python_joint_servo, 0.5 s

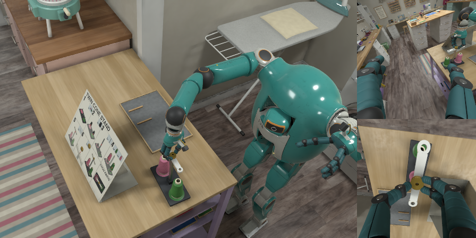R joints 99 31 -62 47 85 -101 32, 602 -114 1034, -2 0 -100, 100 8 -2, 18, tips 0 -18 145, 12 18 147, -12 15 145. L joints 32 86 44 138 -89 87 -64, 355 297 1313, 90 -24 -38, -35 -89 -28, 126, tips 0 75 145, 12 -74 147, -12 -74 147. Torso joints 479. Base. Camera 1137 537 2207, -43 -51 -75, -81 58 7
right.servo_j([1.724, 0.537, -1.087, 0.828, 1.490, -1.766, 0.564])
right.gripper.move(0.018)
right.move_thumb(0.000, -0.018, 0.145)
right.move_index(0.012, 0.018, 0.147)
right.move_middle(-0.012, 0.015, 0.145)
left.servo_j([0.561, 1.507, 0.776, 2.400, -1.558, 1.513, -1.117])
left.gripper.move(0.126)
left.move_thumb(0.000, 0.075, 0.145)
left.move_index(0.012, -0.074, 0.147)
left.move_middle(-0.012, -0.074, 0.147)
torso.move(0.479)
base.move(0.000, 0.000, 0.000)

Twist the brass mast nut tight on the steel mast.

right.servo_j([1.724, 0.529, -1.075, 0.832, 1.477, -1.772, 1.692])
right.gripper.move(0.003)
right.move_thumb(0.000, -0.009, 0.141)
right.move_index(0.012, 0.010, 0.144)
right.move_middle(-0.012, 0.012, 0.144)
left.servo_j([0.561, 1.507, 0.777, 2.399, -1.558, 1.514, -1.118])
